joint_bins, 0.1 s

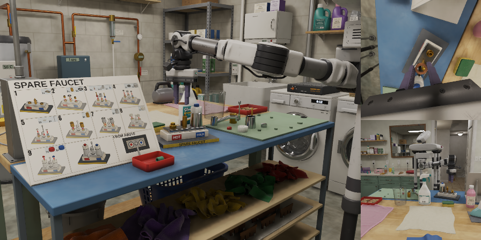R joints -85 99 83 78 83 99 63, 656 420 1026, 0 0 -100, 84 54 0, 31. Torso joints 650. Base. Camera -339 1082 1208, 82 -54 -21, -55 -84 1

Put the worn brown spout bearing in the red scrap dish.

123 126 130 124 131 127 144 1 128 128 128 128
